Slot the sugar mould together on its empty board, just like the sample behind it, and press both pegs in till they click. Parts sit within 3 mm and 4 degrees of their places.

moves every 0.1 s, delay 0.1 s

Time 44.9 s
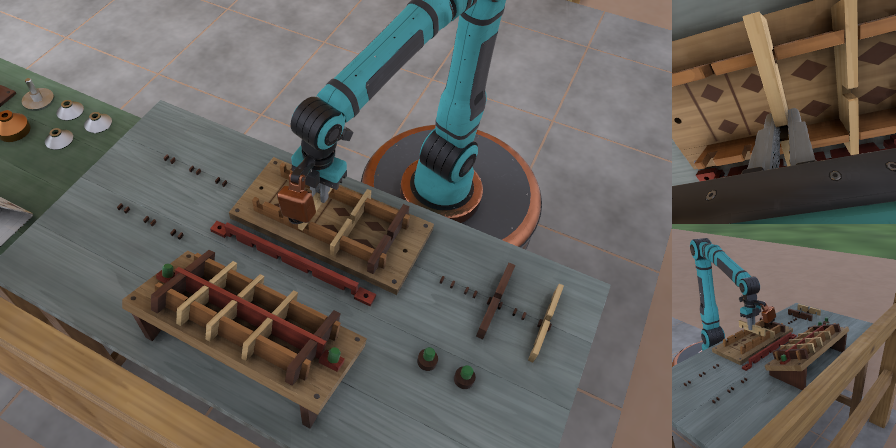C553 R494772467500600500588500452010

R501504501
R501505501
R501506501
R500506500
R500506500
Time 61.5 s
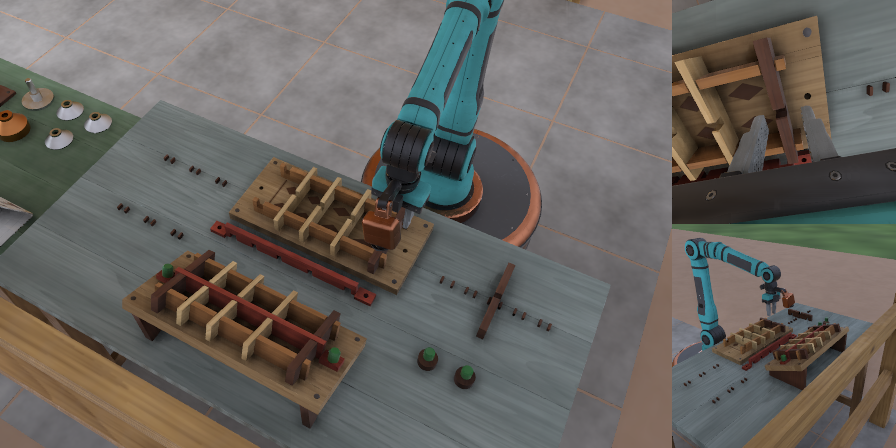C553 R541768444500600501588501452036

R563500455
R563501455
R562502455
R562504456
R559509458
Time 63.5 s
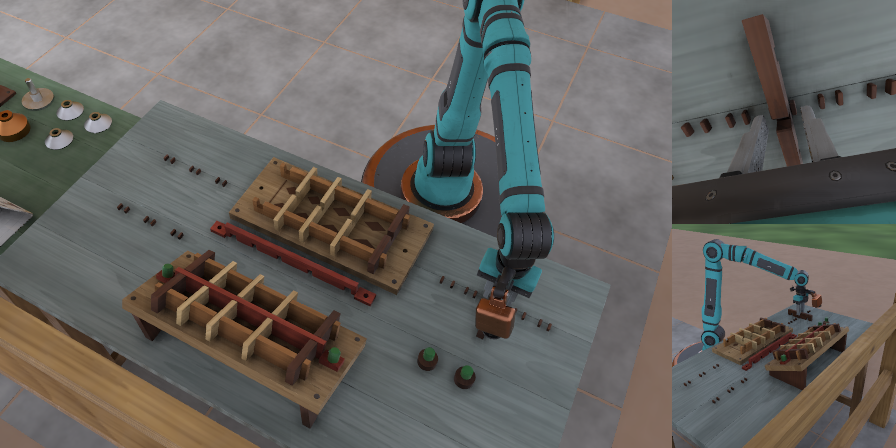C553 R588788410500600500588500452036

hold
hold
hold
R500499501500499499463
hold
hold
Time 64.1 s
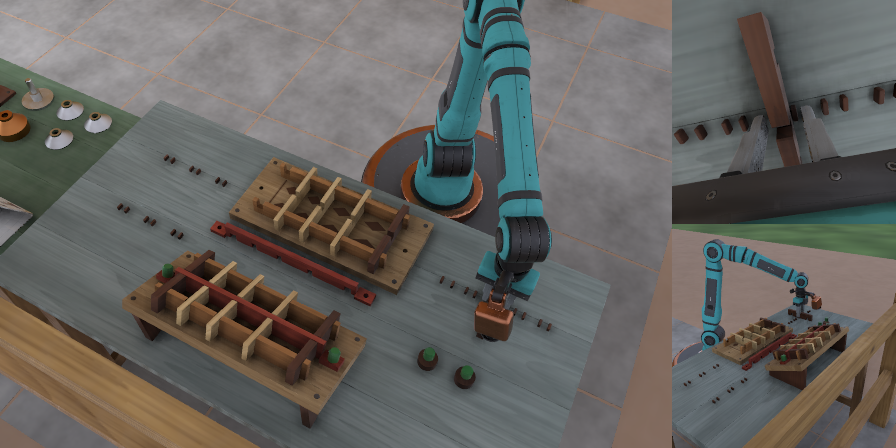C553 R588790410500600500588500452022

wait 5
R500498502
R499498502
hold
hold
hold
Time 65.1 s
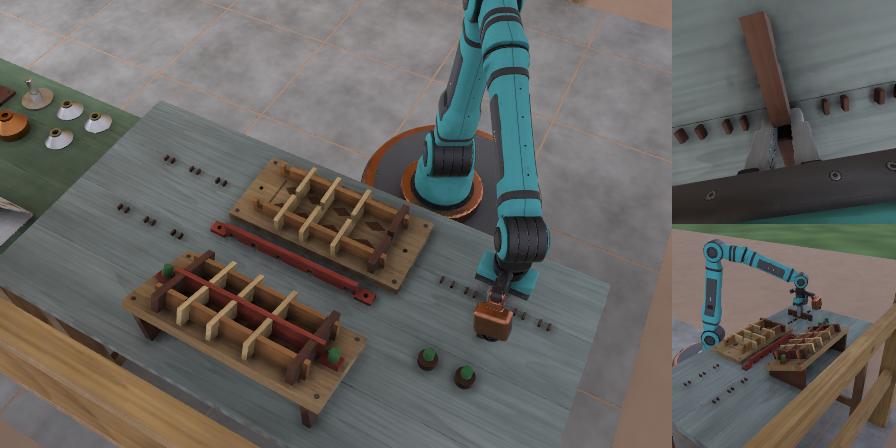C553 R588790410501600500588499453016

R500486501
R498474503
R487460510
R472455518
R453462528
R440473536
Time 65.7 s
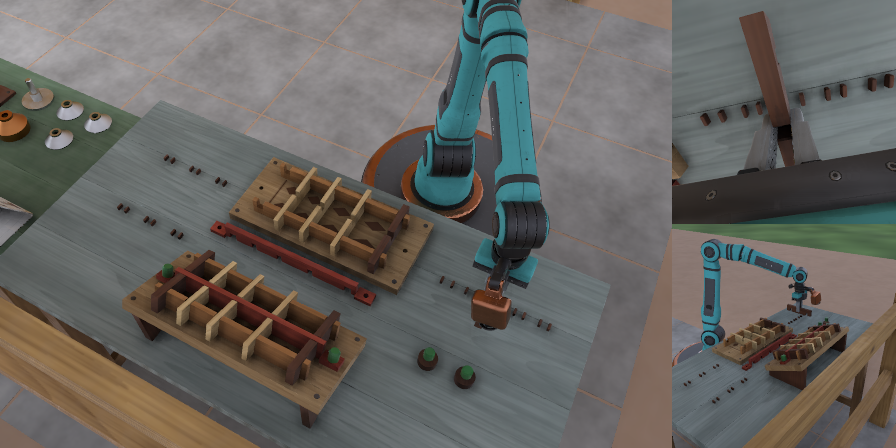C553 R582777414501600500588499453016

R433485541
R431491543
R430494543
R430495543501501502500
R429496543
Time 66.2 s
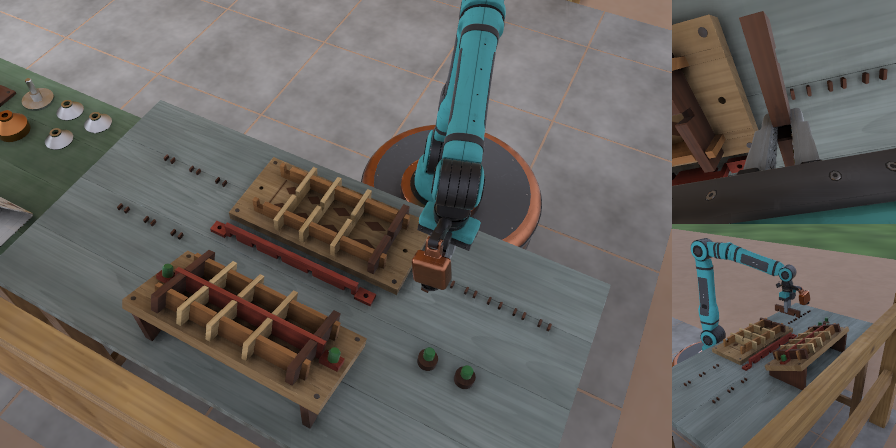C553 R552771431502600499588498453016

R429496543
R429496543500500501500
R430496543
R430497543
R429497543
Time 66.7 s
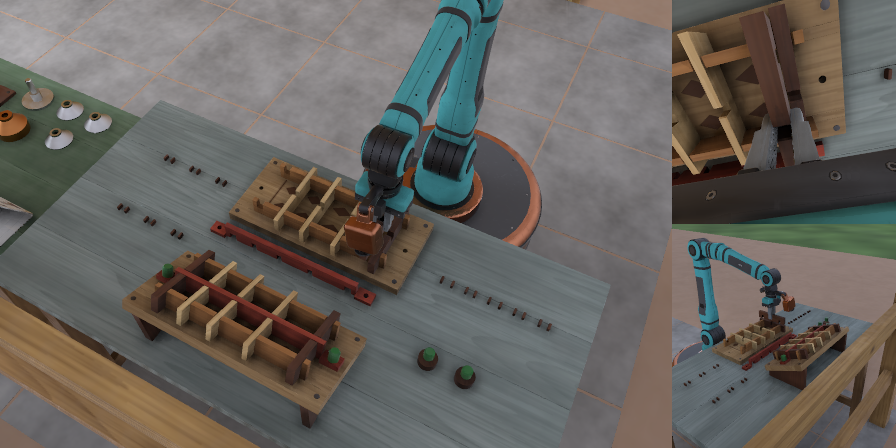C553 R521769450501600499588499452016

R429497543
R429496543
R429497543
R430497543501500501500
R432500542
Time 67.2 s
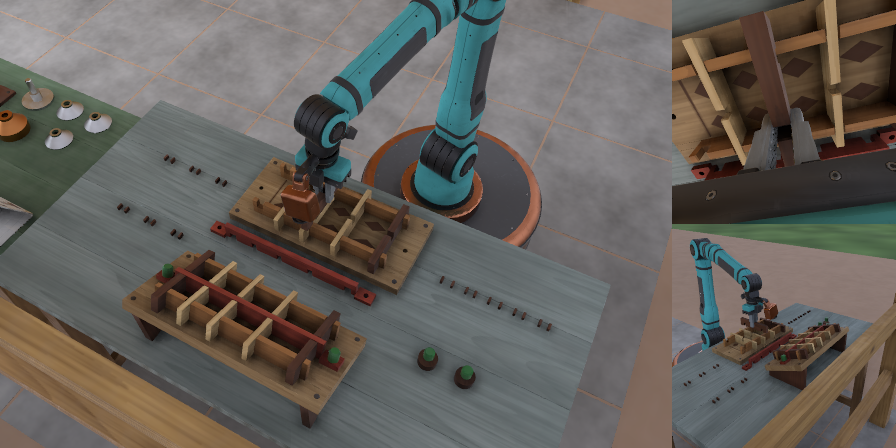C553 R490768468501600499588499452016

R437502539
R450508530
R466511521
R483509511
hold
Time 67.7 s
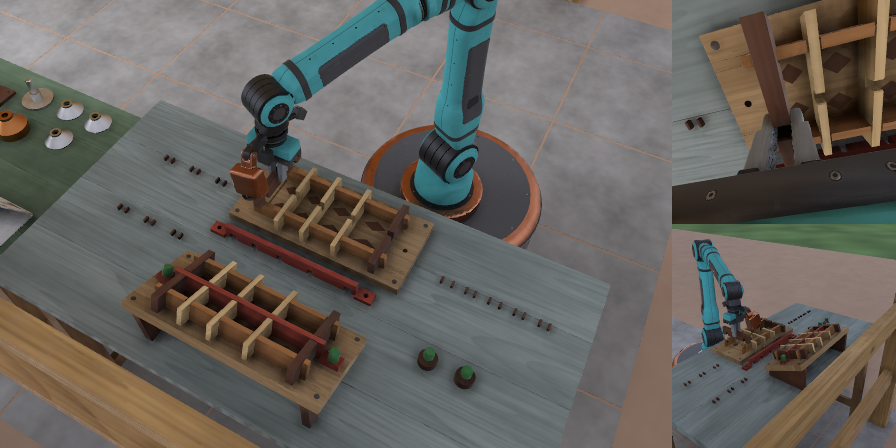C553 R467771482501600500588499452016

hold
hold
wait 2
R501499499
hold
R501499499
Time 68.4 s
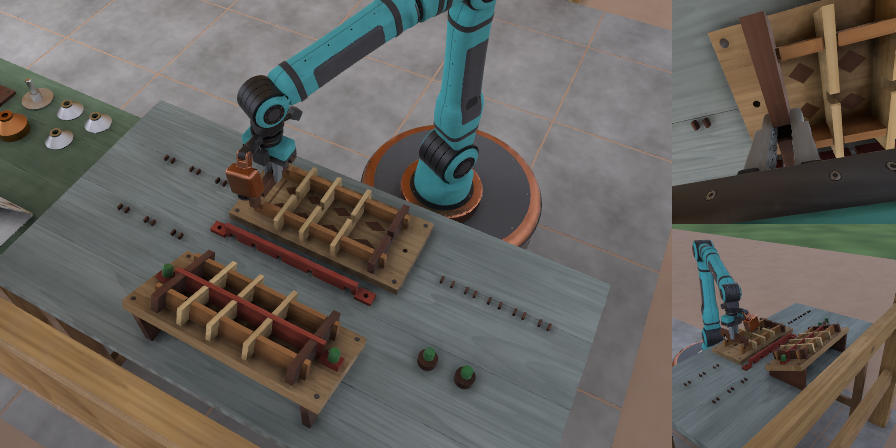C553 R466772482500600500588500452016

hold
hold
R501500500
R501502500
R502504501
R502505501
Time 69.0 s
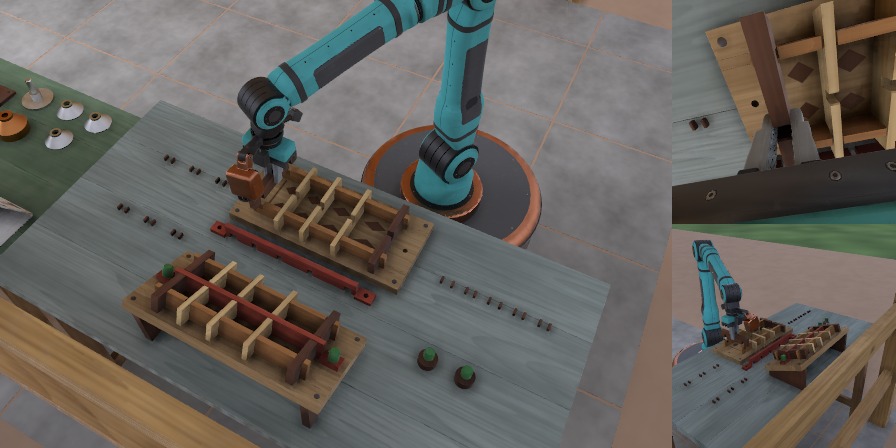C553 R466773482500600500588500452016

R501506501
R501506500
R501506500
R501506500
R501506500
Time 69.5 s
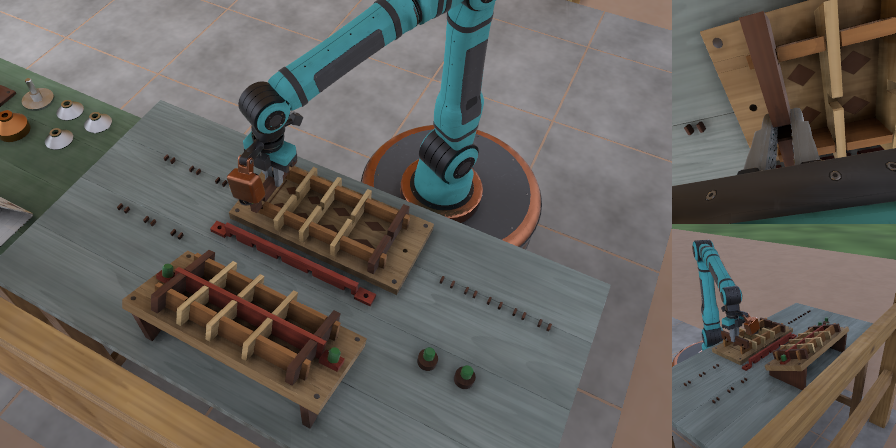C553 R466776482500600500588500452016

R501506501
R501505501
R501505501
R500505500
R500506500
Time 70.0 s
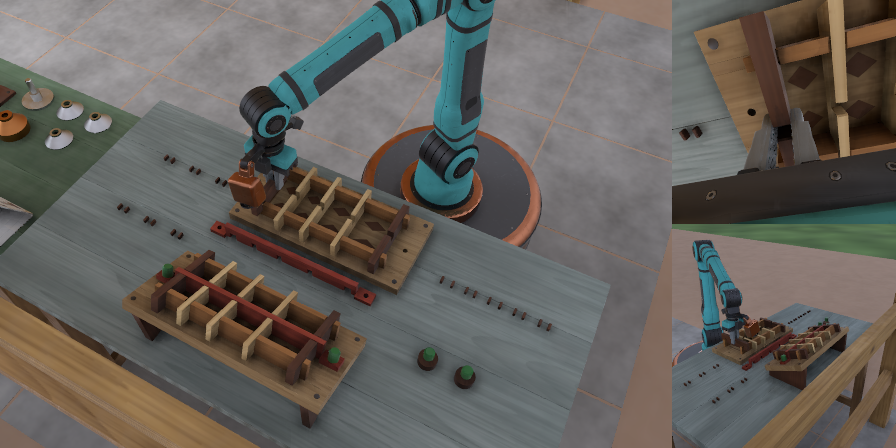C553 R466779482500600500588500452016

R501506500
R501506500
R501505500
R501505501
R501505501
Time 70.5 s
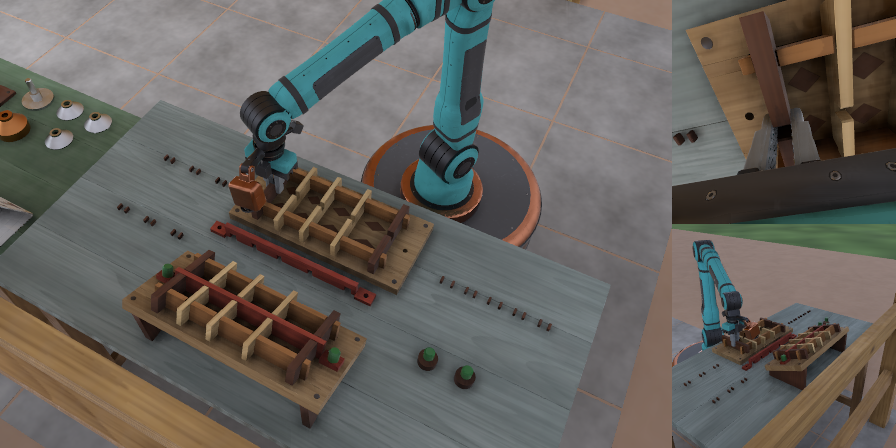C553 R466782482500600500588500452016

R501505501
R501503500
R501501500
hold
hold
R501500500500500500517
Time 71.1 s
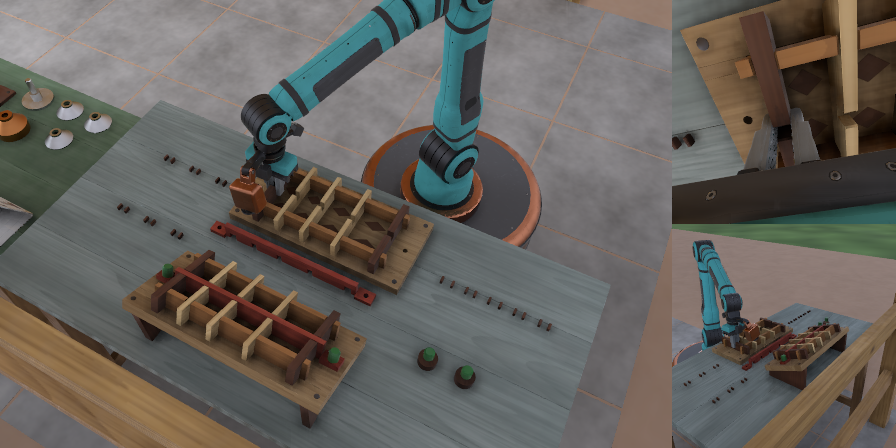C553 R466784482500600500588500452016

hold
hold
hold
R501493501
R501483501
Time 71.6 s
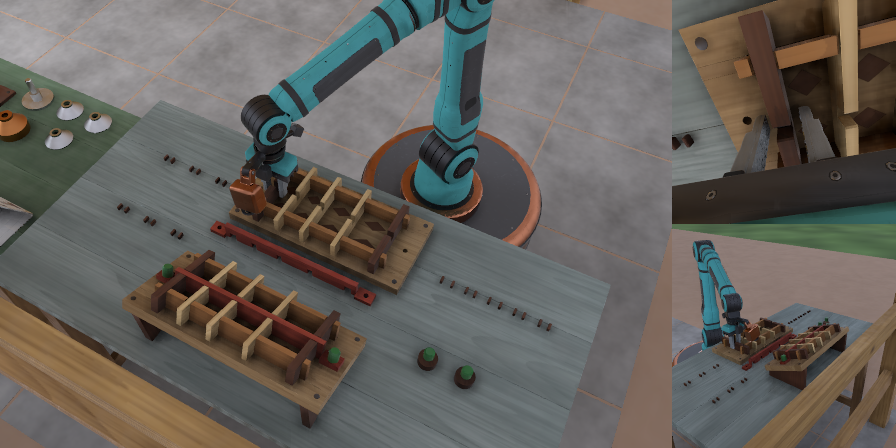C553 R466784482500600500588500452033

R504470498500504500504
R510459492500514500500
R516459486500525500500
R520469483500536500500
R521481482500542500500
